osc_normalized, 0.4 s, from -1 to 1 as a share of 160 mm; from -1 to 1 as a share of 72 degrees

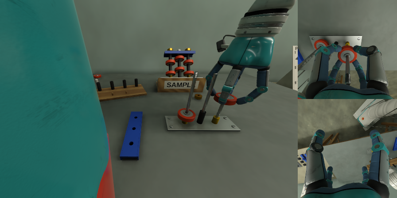R 447 -184 368, 0 0 -100, 0 100 0, 126, tips 0 -73 123, 72 0 123, 0 72 123, -72 0 123. L 409 162 98, 1 2 -100, 98 22 2, 43, tips 0 28 123, 28 0 123, 0 -28 123, -28 0 123. Base. Head 58 30. Camera 125 77 215, 46 74 -50, 85 -53 0

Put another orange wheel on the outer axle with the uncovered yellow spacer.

[0.000, 0.000, 0.000, 0.000, 0.000, 0.000, -1.00, 0.000, 0.000, 0.000, 0.000, 0.000, 0.000, 0.000, 0.000, 0.000, 0.000, 0.000, 0.000, 0.000, 0.003, 0.066, 0.000, 0.000, 0.000, 0.15, 0.000, 0.049, 0.005, 0.058, 0.000, 0.006, 0.000, -0.055, 0.006, -0.056, 0.000, 0.006, 0.000, 0.000, 0.000, 0.000, 0.000]
